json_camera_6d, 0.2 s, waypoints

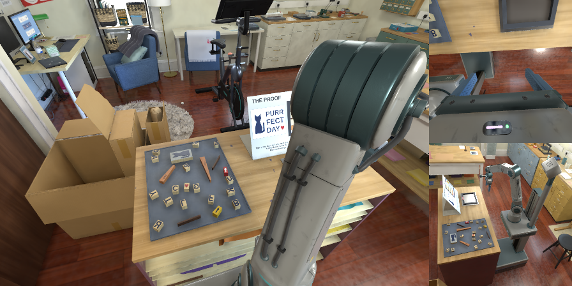R 392 82 605, 0 75 67, 96 -19 21, 110. Base. Camera 719, 0 -75 -67
{"arm": {"position": [0.392, 0.082, 0.605], "rotation": [-0.285, -0.638, 0.715, 0.958, -0.190, 0.213], "gripper": 0.110}, "base": [0.000, 0.000, 0.000]}

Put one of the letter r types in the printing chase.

{"arm": {"position": [0.382, 0.078, 0.609], "rotation": [-0.286, -0.638, 0.716, 0.958, -0.190, 0.213], "gripper": 0.110}, "base": [0.001, 0.000, 0.000]}
